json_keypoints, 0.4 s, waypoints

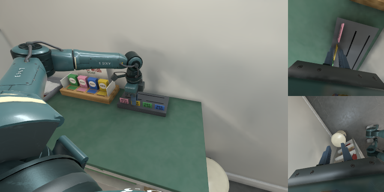R 445 -263 184, 20 -8 -98, -98 3 -20, 32. L 459 366 54, 0 1 -100, 94 35 0, 18. Base. Head 36 40. Camera 98 50 487, 62 45 -64, 59 -81 0
{"right": {"points": [421.8, -253.2, 301.6, 471.1, -263.7, 189.5, 419.8, -262.3, 179.1]}, "left": {"points": [459.2, 364.3, 173.8, 476.3, 372.2, 53.8, 441.0, 359.0, 53.9]}, "base": [0.0, 0.0, 0.000], "head": [0.626, 0.700]}

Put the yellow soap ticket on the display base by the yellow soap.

{"right": {"points": [422.0, -253.1, 301.6, 471.3, -263.7, 189.6, 419.9, -262.3, 179.2]}, "left": {"points": [459.1, 364.3, 173.7, 474.4, 371.4, 53.7, 442.8, 359.6, 53.8]}, "head": [0.624, 0.700]}
